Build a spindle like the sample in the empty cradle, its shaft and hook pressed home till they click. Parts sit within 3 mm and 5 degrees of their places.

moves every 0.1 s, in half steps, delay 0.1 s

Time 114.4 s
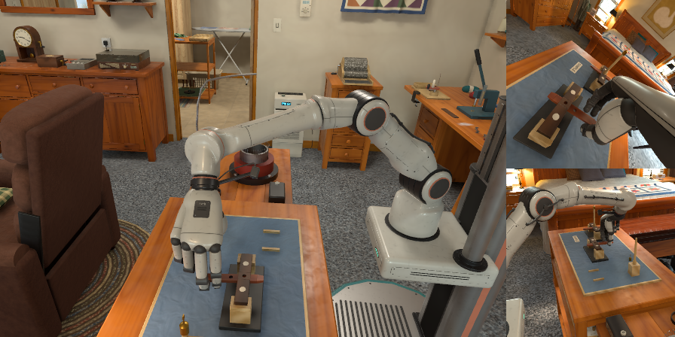C527 R481638401501600498498498400028t521542677i534590678m509591678r486557593l470555584e572563468

Rt500505500i500494500m500495500
Rt500505500i500494500m500495500
Rt500505500i500493500m500495500
Rt501500500i500498500m500495500
Rm500495500
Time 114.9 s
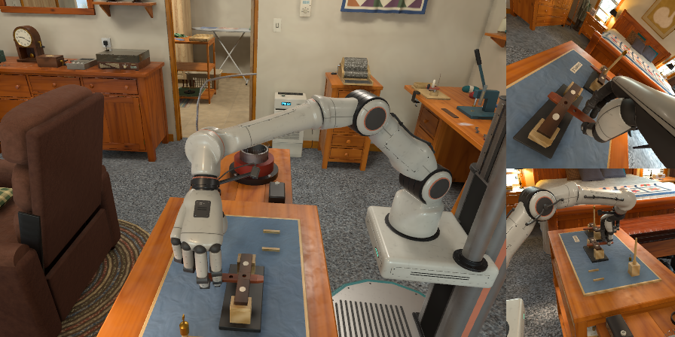C527 R481638401501600498498498400017t521546677i534584679m509584678r486557593l469555585e572563468

Ri499500499m500494500
Rt501518495i498489497m499494497r500500498l501500498
Rt503535488i497482494m499488493r500500496l501501496
Rt505546480i496477491m498483489r500500496
R504498501t505541482i496478491m499483491r500500496l501501496
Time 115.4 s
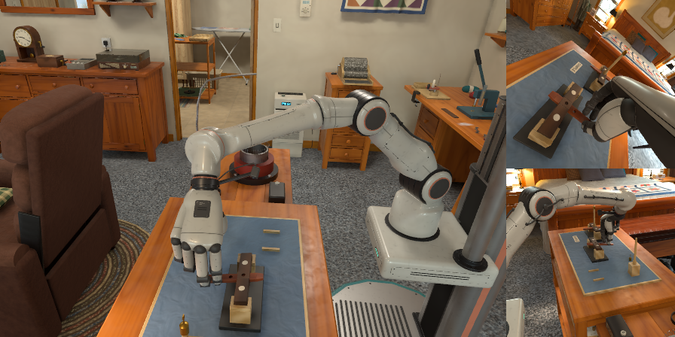C527 R481638401501600498498498400000t522563672i533575676m508574674r486557590l470556581e572563469

R517498502t504526487m499489495r500500496l501501497
R530496500t499487505i501503502m501507505r500500505l500499504
R524496500t499491505i501500502m500503505
R511500502t499494505m501502504
Rt500500502i500499501m500497501
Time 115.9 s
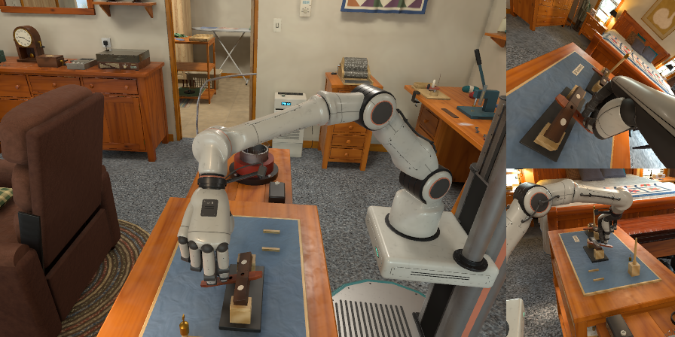C527 R485637401501600498498498400000t521555676i533573677m509577678r486557594l470555584e576559469

R501498501500500500500t500504501
Rt502517494i498493498m499492496r500500498l500500498
Rt504532486i496485494m499485492r500500496l501500496
Rt504534484i496484493m499484491r500500496
Rt505539480i495480491m498481490r500500496l501501496
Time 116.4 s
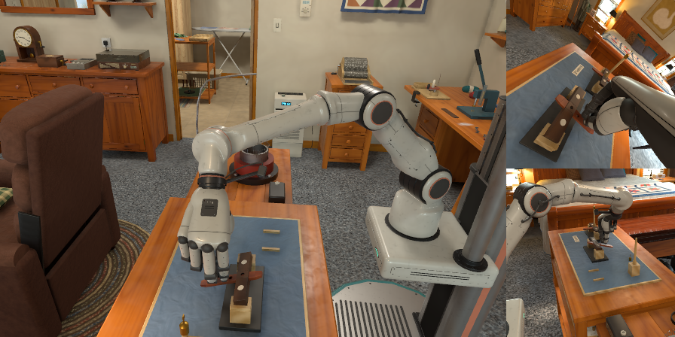C527 R485637401501600498498498400000t521562676i533572678m510572677r486557590l470556581e576559469

Rt505535482i496482492m497484491r500500496l501501496
Rt503524489i498488495m496490495r500500496
Rt503520491i499490496m498492496r499501496l500501497
Rt502515492i498493496m500495497r499500497
R497500503500500494500t501507495i500499499m500500499r499500500l501500500
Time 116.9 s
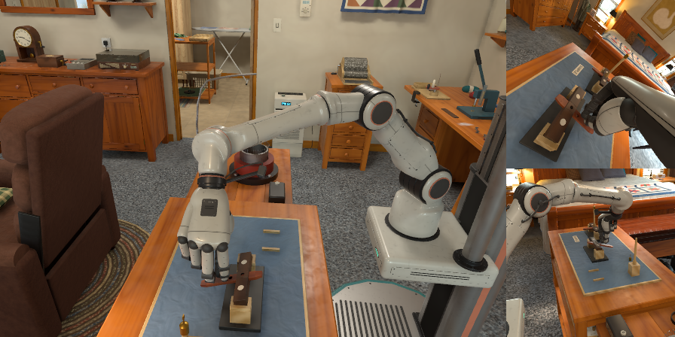C527 R484637401501600498498498400000t521562675i534572678m506570676r486557585l470557576e575559469

R492502503501502487500t500489499i501513501m501514502r500501504l500499502
R483502504499502480500t499475501i503520502m501524503r500500505l500499505
R480502504499502475500t499474503i503519502m501523503r500500504l500499504
R479504505500504473500t500483502i500514500m501514501r500500503
R482504505501504474500r500500503l500500502
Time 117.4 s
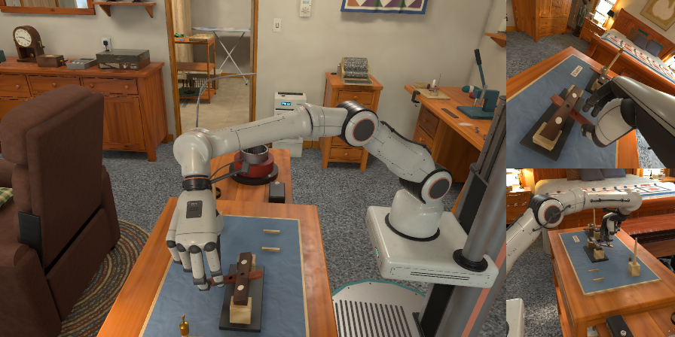C527 R481638401520598497495498400036t520537676i537593679m507595679r486557590l469556581e563575467

R486502504500502479500i498503499m501501499r500500503l500500503
R490502505499502483500t500500501r500500503
Rt500501501i499499500m501499500l501500502
hold
R504496501500500500500
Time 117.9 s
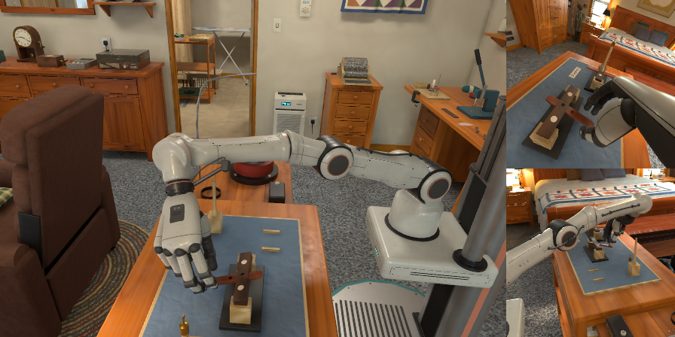C527 R479638402531595497493499400037t521537677i534595678m509596678r486557594l470556584e554594466

Rt500501500
Ri499499500m500499500
hold
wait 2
R504496501
hold
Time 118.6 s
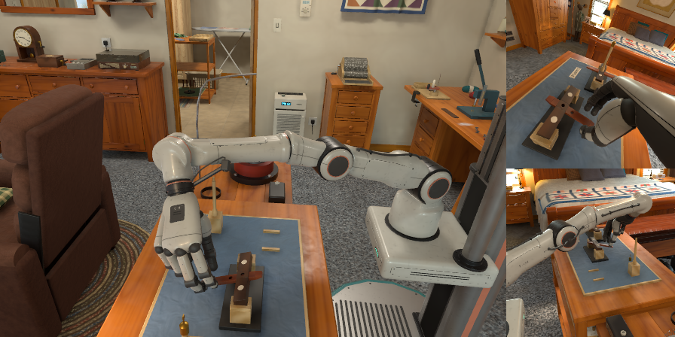C527 R479638402532595497493499400036t521538677i533594678m509595678r486557594l470556584e554595466

hold
hold
R506512503t500503500i500497500m500497500
R510524501i500498499m500498499
R510520501t501508498i500496499m500495498r500500497l500500498
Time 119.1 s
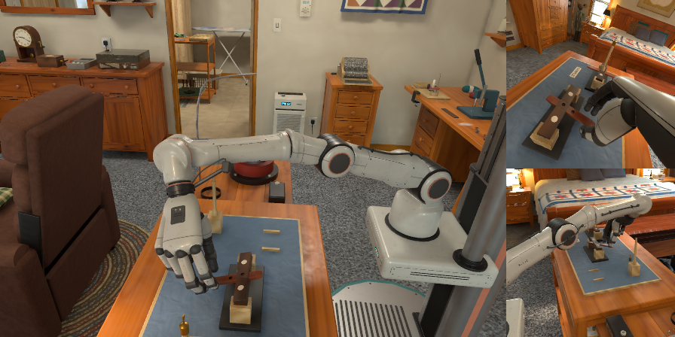C527 R480641402532595497493499400032t521540677i533592678m509593678r486557594l470556584e555591466

R506510503t500501500i500499500m500498500r499500500l500499500
R503502503t500505499i500497500m500497500r500500498l500500499
R503500503500502500500t500508498i500495499m500496499r500501496l501501497
Rt500499500i500501500m500501500r500500501l501500501
Rt500498501i500499500m500499500
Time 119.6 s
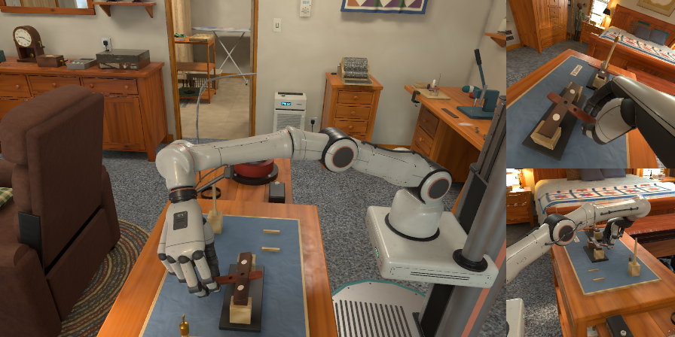C527 R480643402532595497493499400019t522547675i533588677m509588677r486557590l470556582e556588466

Rt500494502i500498501m500497501
Rl500500501
Ri500496500m500496500
Rt500499500i500495500m500495500
Ri500495500m500495500
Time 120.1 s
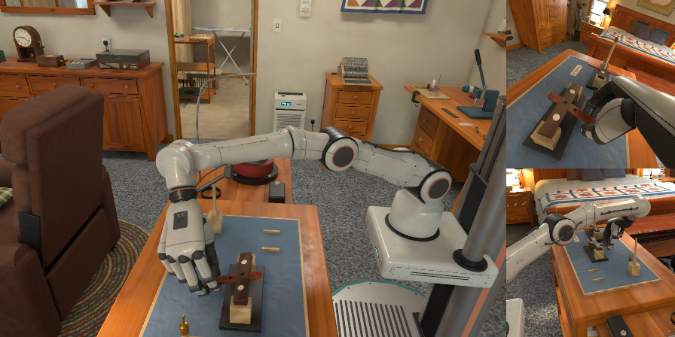C527 R480643402532595497493499400022t522542677i533585678m509584678r486557594l470555585e556588466

Ri501500500m500499500
Rt500507499i500498499m500499499r500500499l500500499
Rt501512497i499496498m500497497r500500496l501500496
Rt501516496i498493498m500494497l501501496
Rr500500496l501501496
Ri499493498m500493498r500500496l501501496
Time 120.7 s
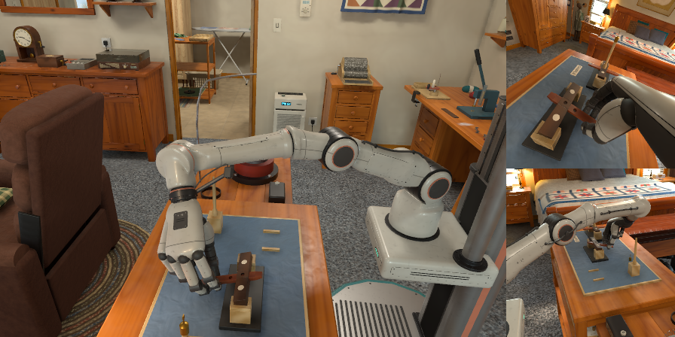C527 R480643402532595497493499400016t522546676i533583678m509583677r486557590l470556581e556588466

Rr500501496
Rr500501496l501501497
Rr500501496l500501497
hold
Rm499494497r500501496l500501497
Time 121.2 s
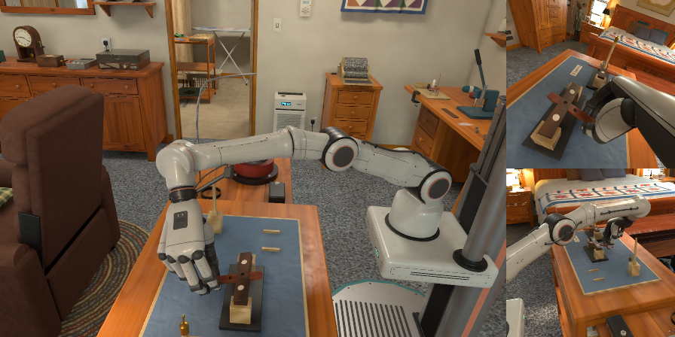C527 R480643402532595497493499400015t522546676i534583678m509582678r486558584l470558576e556588466

R501496501500500503500t501515496i498492497m499493497l500501497
R503494500500498508500t502519494i498490496m499491495r499501497
R506490500499498513500t502520494r499502498l500501498
R506488500499498516500t502521494i499489497m499490496l500501499
R506486500501498517500r500502499
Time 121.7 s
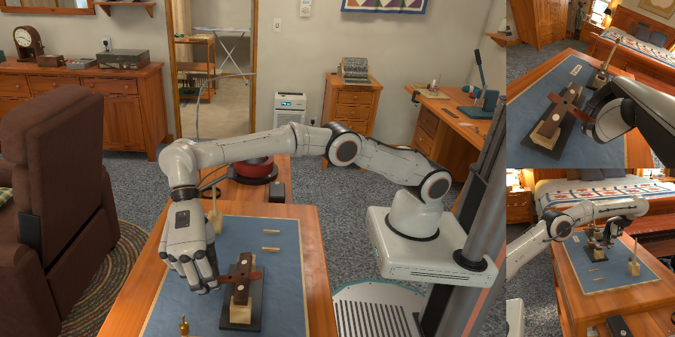C527 R480642401526597497494499400015t522546676i533582677m509582677r486559580l469559572e560580467

R506486500501498517500
R508486500501498517500
R508488500500498518500
R508488500500496518500
R507488501501496517500
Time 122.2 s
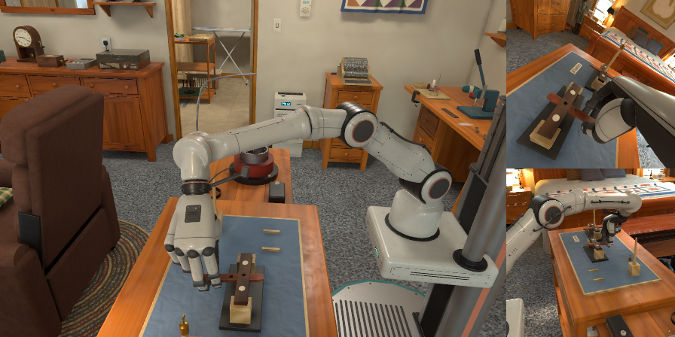C527 R481640401510599498496498400015t521546676i534582678m508582678r486560579l469560572e569567468

R507490501502498513500
hold
R503496503500500503500
hold
hold
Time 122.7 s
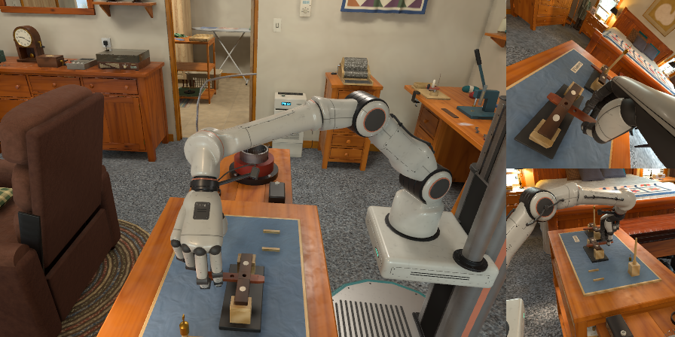C527 R481639401502600499497499400014t522546676i534582678m508582678r486560579l469560572e572563468

R517498499
R531498498
R538496499
R533496500
R520498502
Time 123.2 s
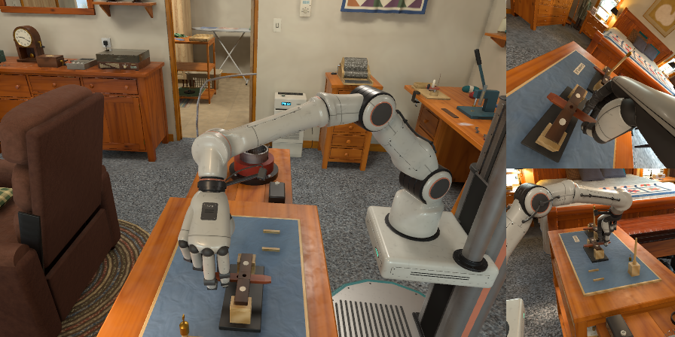C527 R487639400502600499497499400015t521546676i534582678m508582678r486560579l469560572e577558469

hold
hold
R501498501
Rt501516495i498492497m500493497
Rt500505499i499497499m500497499
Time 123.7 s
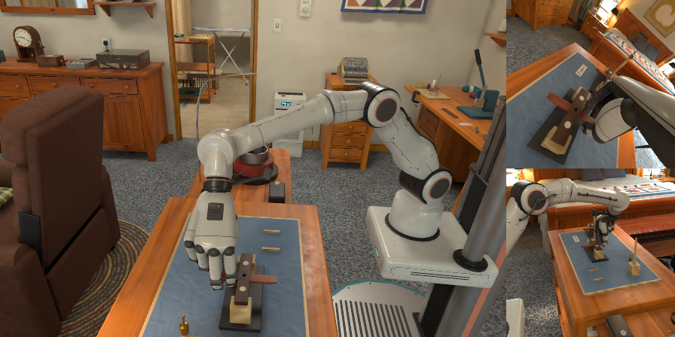C527 R488639400502600499498499400015t521546676i534582678m508582678r486560579l469560572e578557469

Rt500499500i500501500m500501500
Rt500499500i500501500m500501500
Rt500499500i500502500m500502500
Rt500498500i500502500m500502500
Rt500495500i500508500m500508500r500499502l500499502
Rt500493500i500509500m500508500r500496504
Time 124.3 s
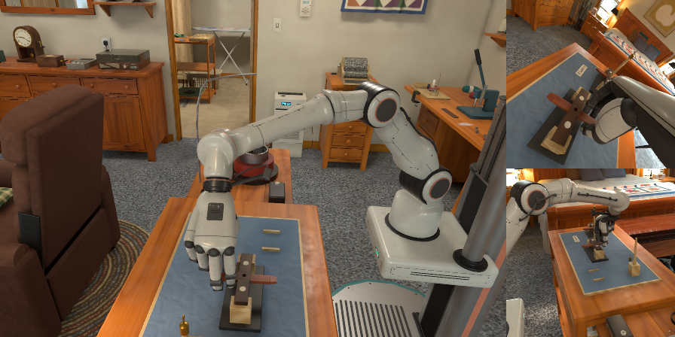C527 R488639400502600499498499400023t521542677i534586678m509586678r486560580l469559572e578557469

Rt500496500i500507500m500507500r500498509l501497507
Rt501500500r500499506l502496506
R501492501t500502500r500500504l501498507
R500474506497502497500r500500503l501499506
R498454514494504495500t500501500i499499500m500499500r500500506
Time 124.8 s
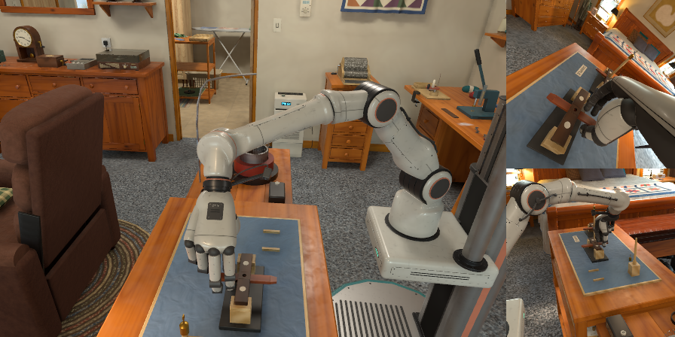C527 R488637400503600499497499400032t521540677i534593678m509593678r486557588l469555582e578557469

R492452533489510488500t500501500r500500503
R488462549483516480500i500499500r500500503
R483470558480520474500
R483470560480520474500
R486468557480520474500
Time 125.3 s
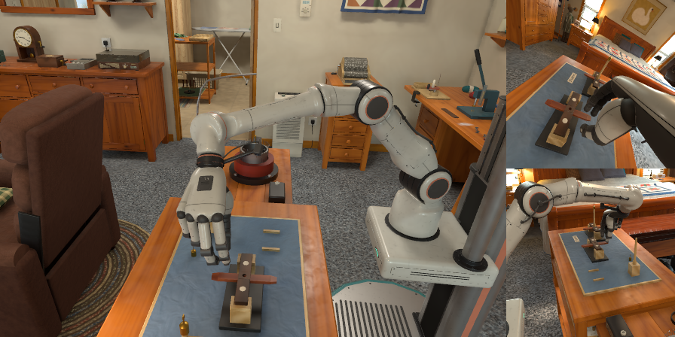C527 R485626412519597483482486403030t521541677i534592678m509592678r486557593l470555584e574558477

R488462559480520474500
R488458559480518474500
R486458557480518474500
R486458557480520474500
R488456559480520474500
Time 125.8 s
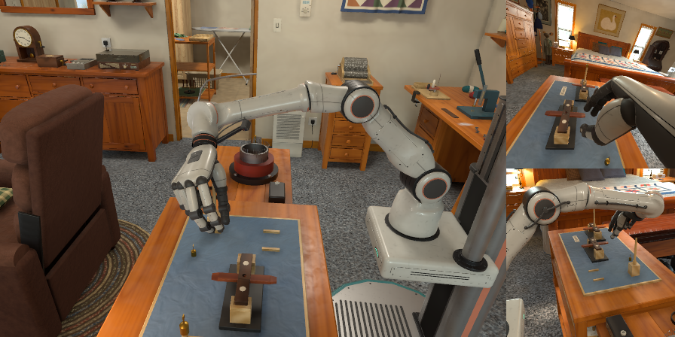C527 R482615425536584460459475412030t521541677i534592678m509592678r486557593l470555584e571561487

R489456560480520474500
R488458559480518474500
R489462557480518474500
R489466557480520474500
R492470557480520474500
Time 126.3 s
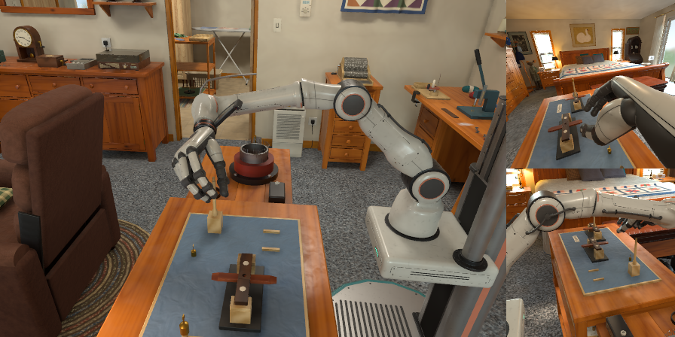C527 R479603440544565438438472427030t521541677i534592678m509592678r486557593l470555584e570562496

R492476557480518474500
R490484556482518475500
R490490556482520475500
R492498557480520474500
R493506558480520474500
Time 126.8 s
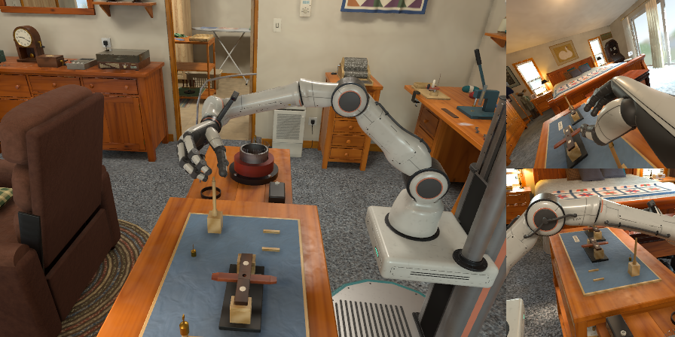C527 R476598454544541420420478445030t521541677i534592678m509592678r486557593l470555584e571562504

R494518554480518474500
R493528553482518475500
R493542553482520475500
R494552554480520474500
R496562550480518477500
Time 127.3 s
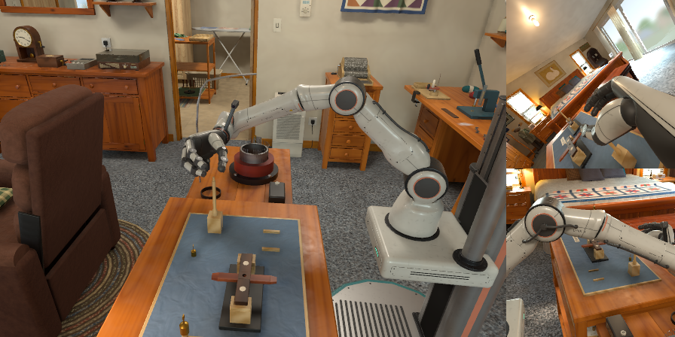C527 R473606468535515407407490464030t521541677i534592678m509592678r486557593l470555584e571565511

R495566547483518480500
R498556536486514482500
R500536524492508488500
R501518511497504495500
R502504504499502499500
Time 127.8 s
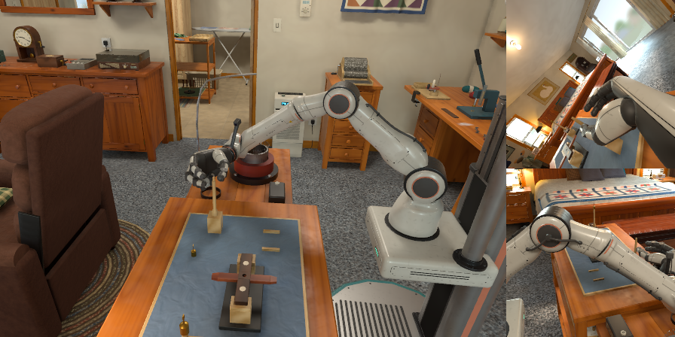C527 R471618477525500403403500475030t521541677i534592678m509592678r486557593l470555584e569569516

hold
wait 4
R501498499
hold
hold
hold
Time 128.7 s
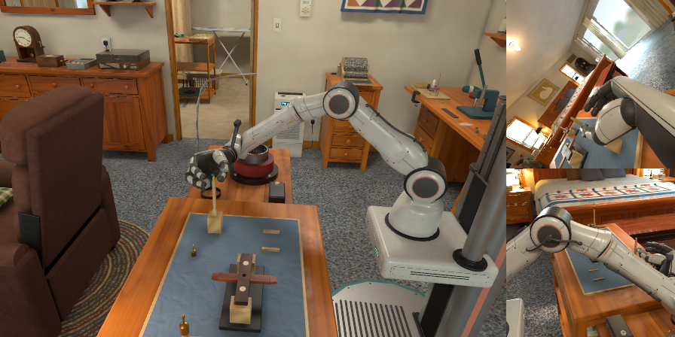C527 R471618477525500403403500475030t521541677i534592678m509592678r486557593l470555584e568569516

R506498481t500501500i500498500m500499500
R511498461499500501500t500507499i499496499m500497499r500500498l500501498
R514498451t500504500i500496500m500496500r500500501l500500501
R513500455t500505499i500497499m500497499r499500500l501500500
R510498468t500499500i500499500m500499500r500500502l500500501
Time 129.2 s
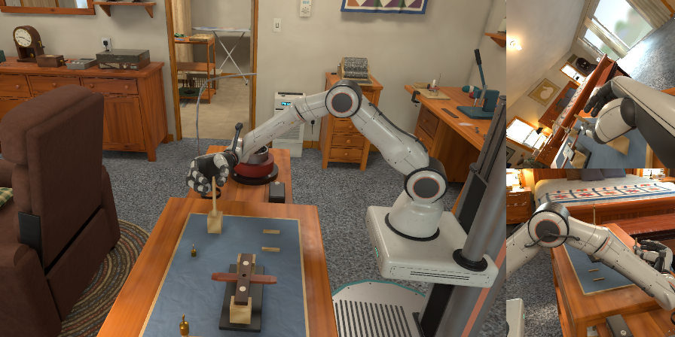C527 R473618468525499403403499475022t522545676i534588678m509589678r486557593l470555584e570566511

R505498483t500503499i500498499m500499499r499500500
R504498493t501510498i499495499m500496499r500501497l500501497
Rt500499500i500501500m500501500r500500501l501500500
Rt500504499i500498500m500497500r500500498l501500499
Rt499495502i501502501m500501501r500500502l500499502
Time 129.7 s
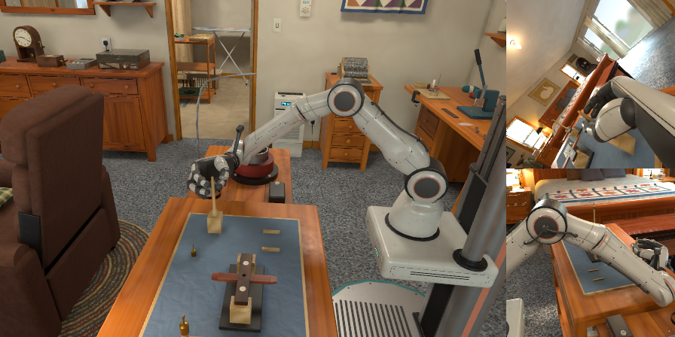C527 R474618465525500403403499475017t522549675i533586677m509587677r486557593l470556584e570565510

Rt499500502i500498501m500497501r500500501
Rt499500502i500497501m500497501l500500501
Rt500504500i500496500m500496500
Rt500506500i500494500m500495500
Rt500506500i500494500m500495500
